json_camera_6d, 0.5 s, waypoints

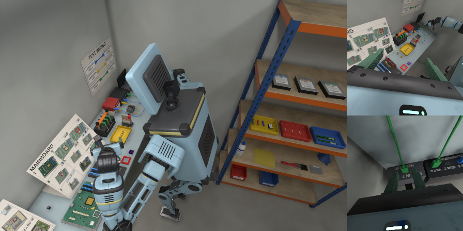R -361 -268 1801, -65 42 63, -21 70 -68, 35. L -318 132 922, -32 -25 91, 94 -23 26, 110. Base. Camera 1174, 5 -70 -72
{"right": {"position": [-0.361, -0.268, 1.801], "rotation": [0.728, 0.580, 0.367, -0.211, 0.698, -0.684], "gripper": 0.035}, "left": {"position": [-0.318, 0.132, 0.922], "rotation": [-0.144, -0.941, -0.307, 0.937, -0.229, 0.262], "gripper": 0.110}, "base": [0.000, 0.000, 0.000]}

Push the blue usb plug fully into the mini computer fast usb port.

{"right": {"position": [-0.312, -0.274, 1.721], "rotation": [0.734, 0.576, 0.360, -0.204, 0.692, -0.692], "gripper": 0.110}, "left": {"position": [-0.317, 0.132, 0.921], "rotation": [-0.144, -0.941, -0.307, 0.937, -0.229, 0.263], "gripper": 0.110}, "base": [0.000, 0.000, 0.000]}
